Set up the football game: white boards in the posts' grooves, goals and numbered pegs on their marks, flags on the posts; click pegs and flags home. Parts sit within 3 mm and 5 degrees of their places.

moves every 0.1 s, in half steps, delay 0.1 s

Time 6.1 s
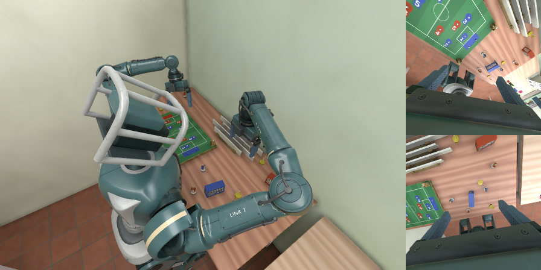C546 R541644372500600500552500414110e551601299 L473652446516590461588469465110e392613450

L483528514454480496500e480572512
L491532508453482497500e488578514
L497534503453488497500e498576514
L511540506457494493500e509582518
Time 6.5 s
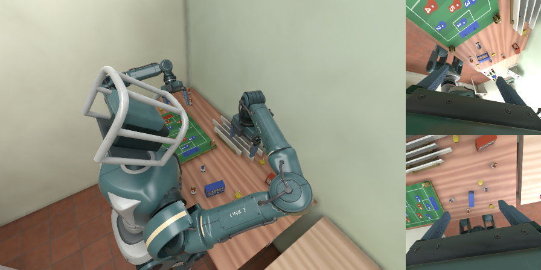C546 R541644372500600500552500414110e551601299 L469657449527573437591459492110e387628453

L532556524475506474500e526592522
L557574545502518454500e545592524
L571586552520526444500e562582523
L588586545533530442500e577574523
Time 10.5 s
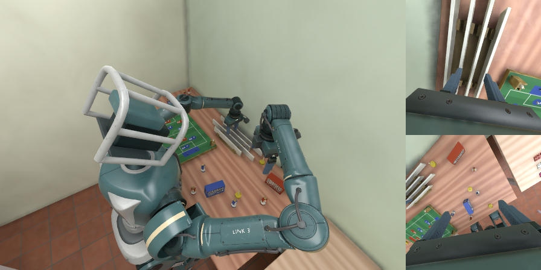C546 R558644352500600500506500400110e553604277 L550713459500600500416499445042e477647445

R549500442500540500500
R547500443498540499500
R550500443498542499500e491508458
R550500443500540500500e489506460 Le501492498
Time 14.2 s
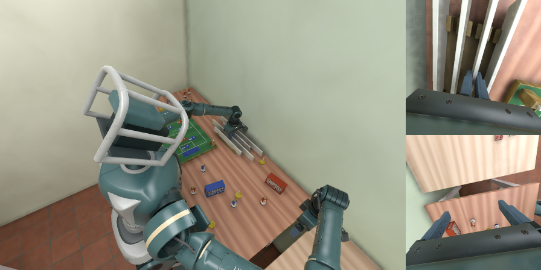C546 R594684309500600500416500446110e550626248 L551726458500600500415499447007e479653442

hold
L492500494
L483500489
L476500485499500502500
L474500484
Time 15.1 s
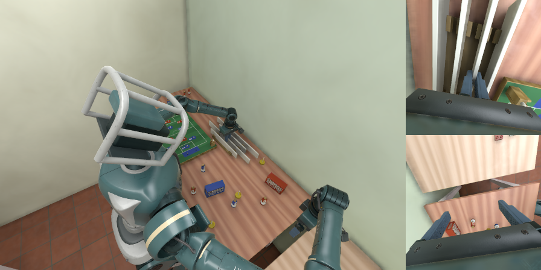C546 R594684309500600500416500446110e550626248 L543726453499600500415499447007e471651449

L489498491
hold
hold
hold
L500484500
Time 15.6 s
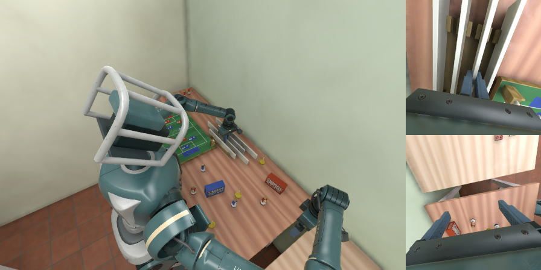C546 R594684309500600500416500446110e550625249 L541725452499600500415499447007e469650451

L500462500
L490430499
L474412500
Re500500500 L443412500497500500500e437448536
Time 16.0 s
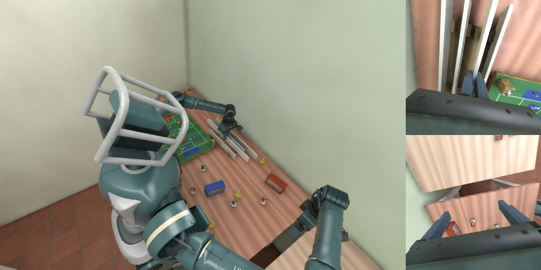C546 R594684309499600500416500446110e550625249 L540716452499600500415499447007e467646452

L416430498
L395456498
L386474499
L381488500497500500500
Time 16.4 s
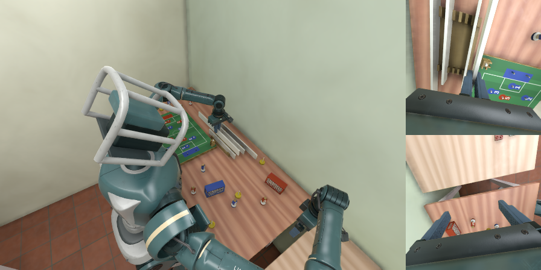C546 R594684309499600500416500446110e550625249 L522703452500600499415499447007e450638460

L380496497
L380500497497500500500e381502508
L380500497e379502498
L379500498497500500500e377508489
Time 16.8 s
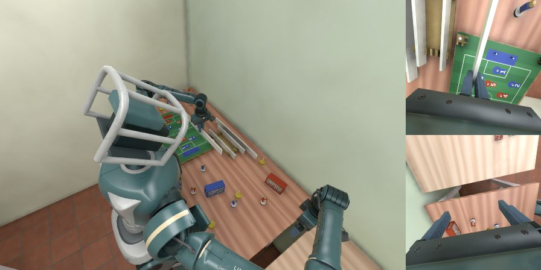C546 R594684309499600500416500446110e550625249 L498701452501600498415500447007e426638464

L379502498
L381502500
L382502498
L382500498498500499500
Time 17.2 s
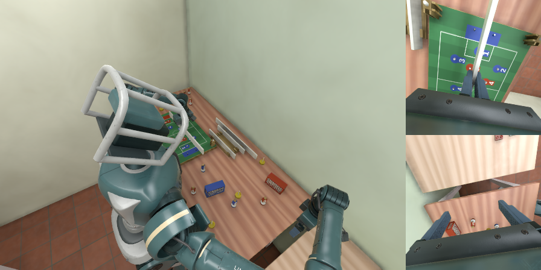C546 R594684309499600500416500446110e550625249 L470701452501600497415499447007e394641458

L382500498e378526425
L381502500e384532414
L386502499497502500500
L389506499
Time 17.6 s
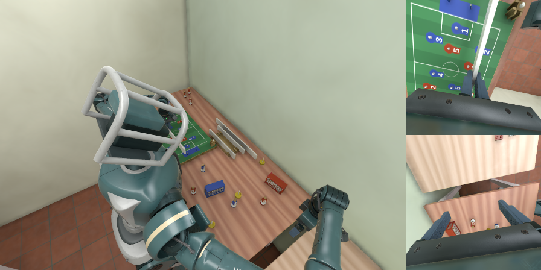C546 R594684309499600500416500446110e550625249 L448702452502600497415500447007e375645445

L399510499
L430520499
L466526500e478508466
L492520501e496508492
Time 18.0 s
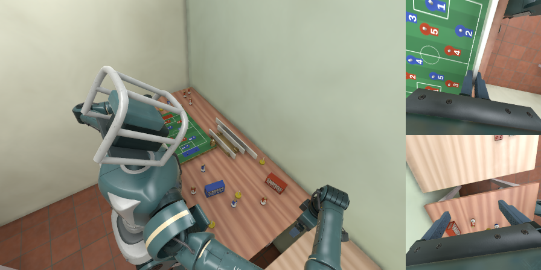C546 R594684309500600500416500446110e550625249 L430705452502600496415499448007e359647427

Le500502500
hold
hold
hold
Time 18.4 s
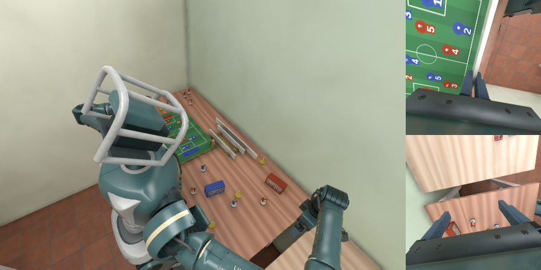C546 R594684309500600500416500446110e550625249 L430706452501600496415499448007e359648426

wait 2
L502506501501500498500
L502516501504500498500
L502520501
L500520500
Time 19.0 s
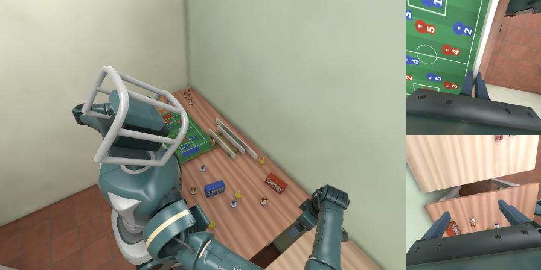C546 R594684309500600500416500446110e550625249 L430708452502600497415500448007e359648426

L497516503
L495510506
L495508506502500501500
L497510503503500503500
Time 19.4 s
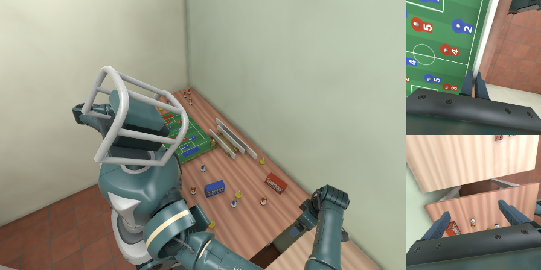C546 R594684309500600500416500446110e550625249 L430711453502600498415501448007e359648426

L500512500505498504500
L500512500505498504500
hold
hold
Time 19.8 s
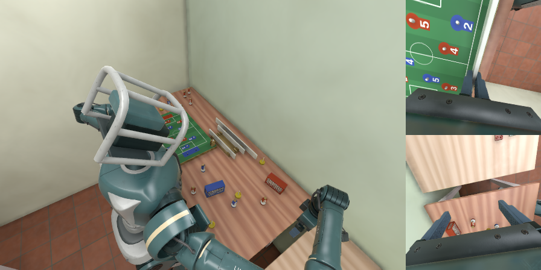C546 R594684309500600500416500446110e550625249 L430714453500600501415500448007e359647427

hold
hold
hold
L499502502
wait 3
L497508500
L498518499
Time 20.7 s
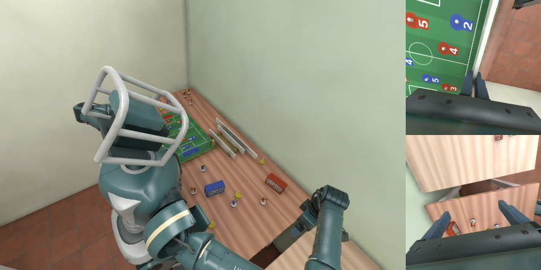C546 R594684309500600500416500446110e550625249 L430714453500600501415500448007e360647427

L498526499e505506504
L500528497
L500526497
L500522497
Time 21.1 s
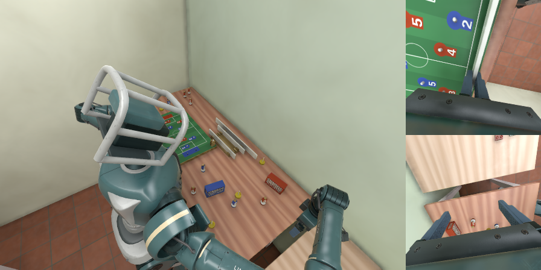C546 R594684309500600500416500446110e550625249 L430719453500600501415500448007e360647428

hold
L498504499
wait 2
L500502497500500500512
hold
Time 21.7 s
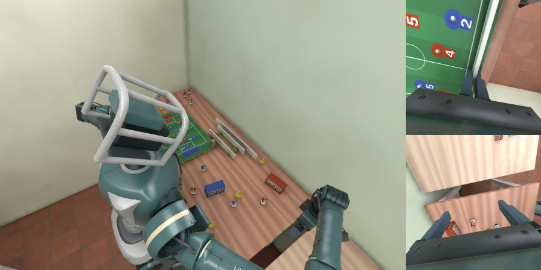C546 R594684309500600500416500446110e550625249 L430721453500600501415500448007e361647429

hold
hold
hold
hold
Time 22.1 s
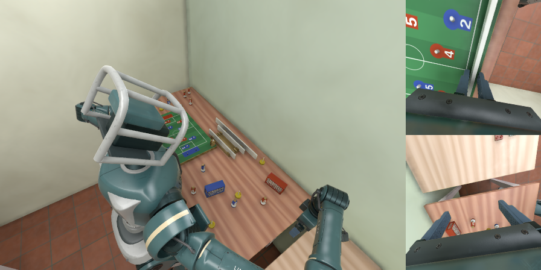C546 R594684309500600500416500446110e550625249 L430722453500600501415500448019e360647429

hold
hold
L502498501
hold
hold
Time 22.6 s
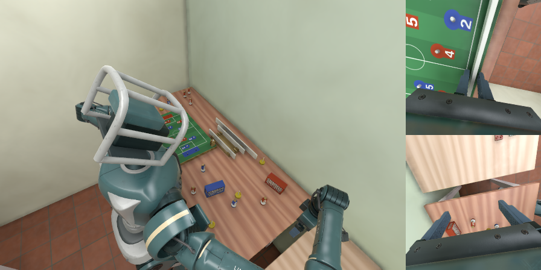C546 R594684309500600500416500446110e550625249 L430721453500600501415500448019e361647429

hold
L500484500
L504466498
L525448498
L551444498500500500506e529506540
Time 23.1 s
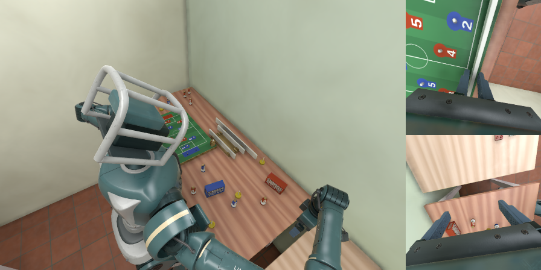C546 R594684309500600500416500446110e550625249 L430718453500600501415500448019e360647428

L583460497e558504574
L606484495499500502500
L616498492
L614502494
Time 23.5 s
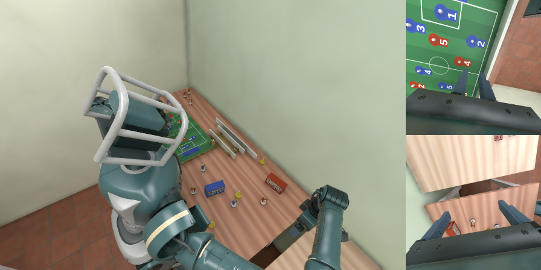C546 R594684309500600500416500446110e550625249 L449710452499600501415500448025e377645448

L614502494
L617500494
L619500495
L617500494e627476535
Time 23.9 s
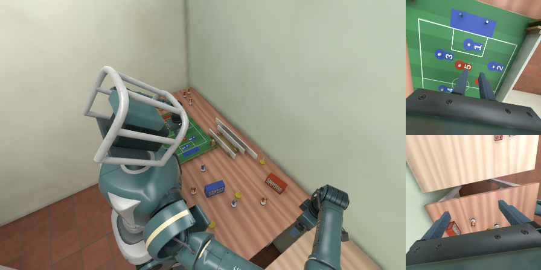C546 R594684309500600500416500446110e550625249 L470710450499600501415500448025e396642459

L617500494
L618498496
L617500494
L616500495
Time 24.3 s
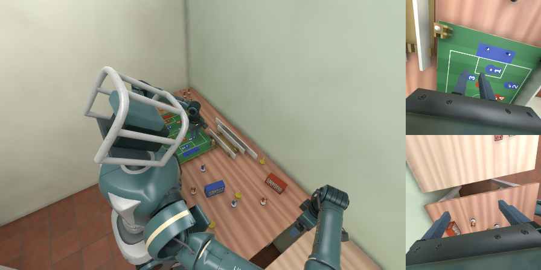C546 R594684309500600500416500446110e550625249 L495710449499600501415500448025e423638464

L617500494
L613502495
L610502496e600502471
L599506497e593504466
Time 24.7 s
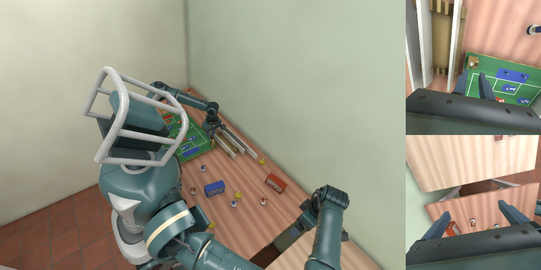C546 R594684309500600500416500446110e550625249 L519710447499600500415499448025e447638461

L571512496501500498500
L540516499
L514512502
hold
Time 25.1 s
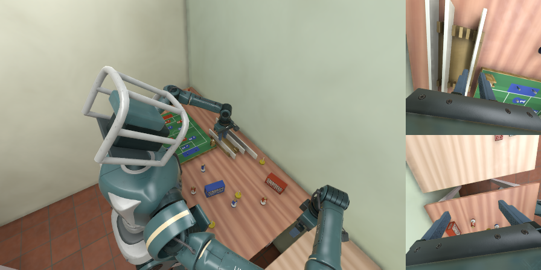C546 R594684309500600500416500446110e550625249 L534713445499600500415499448025e462640456

hold
hold
hold
L498512506500498500500
L495526509500496500500
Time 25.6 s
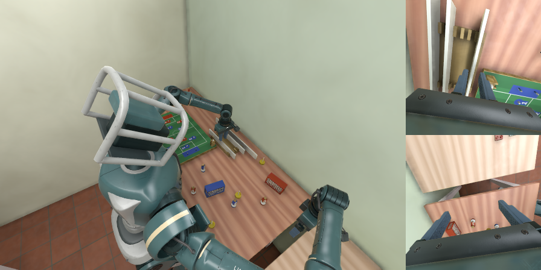C546 R594684309500600500416500446110e550625249 L535713445500600501415500448025e462640455

L494542508
L496548505
L499544502
L500534500
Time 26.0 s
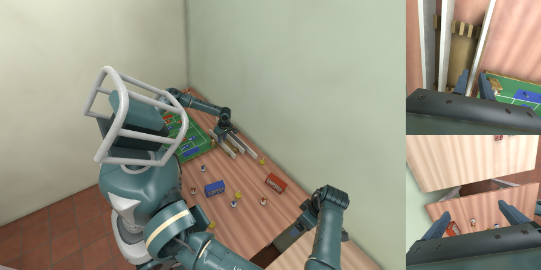C546 R594684309500600500416500446110e550625249 L534721447500600500416500446025e462644455

L500518500501500498500
L500506500
hold
L500500500500500500475
